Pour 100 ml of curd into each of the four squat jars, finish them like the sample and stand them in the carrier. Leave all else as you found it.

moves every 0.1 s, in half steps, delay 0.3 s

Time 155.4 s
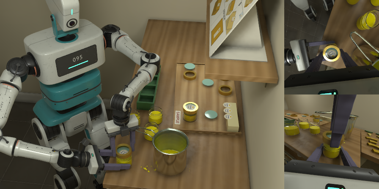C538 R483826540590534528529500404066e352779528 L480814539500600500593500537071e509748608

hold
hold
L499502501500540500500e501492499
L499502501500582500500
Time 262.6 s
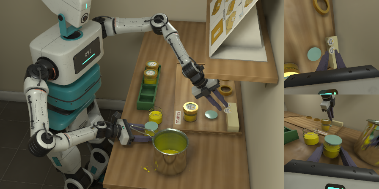C538 R514826581590534527529500404065e405773513 L599815612564577494576436492026e522737679

L514516497
L513512498
L506508500
hold
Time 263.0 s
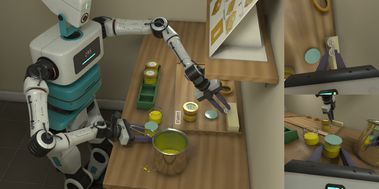C538 R514826581590534527529500404065e405773513 L602818612564577494576436492026e522740677

hold
L500500500
hold
hold
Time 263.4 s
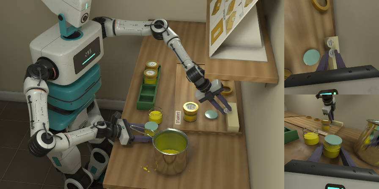C538 R514826581590534527529500404065e405773513 L603819612564577493576436492026e522741676

hold
L501492499
L503482500
L504478499
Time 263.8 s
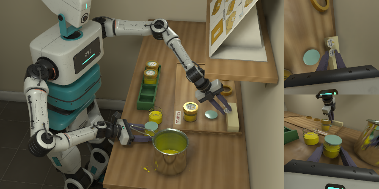C538 R514826581590534527529500404065e405773513 L603819612564577493576436492026e522741676

L506480500
L508480500
L511480500
L513482498
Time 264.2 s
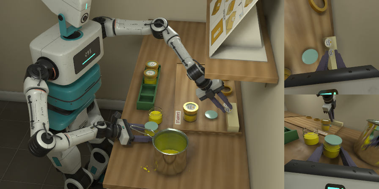C538 R514826581590534527529500404065e405773513 L604815612564577493576436492026e522740676

L513486498
L507492498
hold
hold
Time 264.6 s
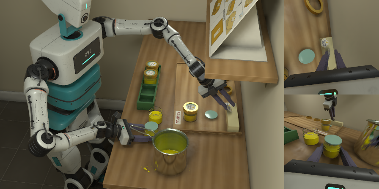C538 R514826581590534527529500404065e405773513 L606811611564577493576436492026e522739676

L501500501500500500474
hold
L500500500
hold
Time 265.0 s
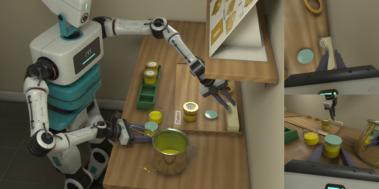C538 R514826581590534527529500404065e405773513 L607811611564577493576436492026e522739675

hold
hold
hold
hold
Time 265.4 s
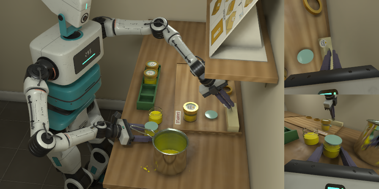C538 R514826581590534527529500404065e405773513 L607811611564577493576436492000e522739675

hold
hold
L494482500
L484466499500502500500e499472513
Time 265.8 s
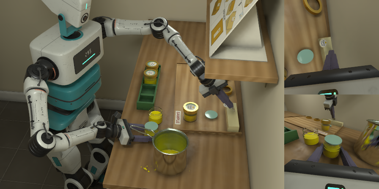C538 R514826581590534527529500404065e405773513 L607811611564577493576436492000e522739675

L455468489499508499500e499460527
L422480477499512499500e498458531
L406486471501514499500
L400488468501516499500
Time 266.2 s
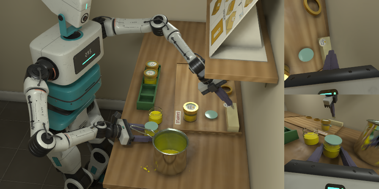C538 R514826581590534527529500404065e406773513 L602806610564576491576435490000e522734679

L399490466499518499500
L399490466499518499500
L399490466500518500500e493476499
L398490465500518500500e491476492
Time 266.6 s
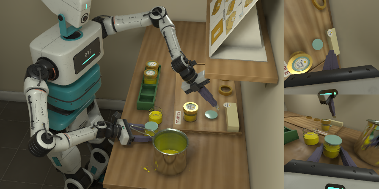C538 R514826581590534527529500404065e406773513 L580803603564575483573434481000e521727684

L399496466500516500500e493482487
L399500466499516499500e493486479
L398502465499518499500
L396502466500518500500
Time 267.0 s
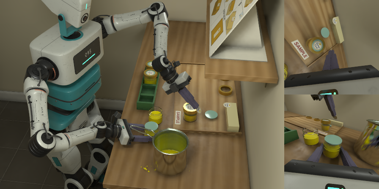C538 R514826581590534527529500404065e406773513 L555801595562574473568433471000e519722683

L399502466500518500500
L399502466499516499500
L396502466499516499500e484490451
L400504468500518497500
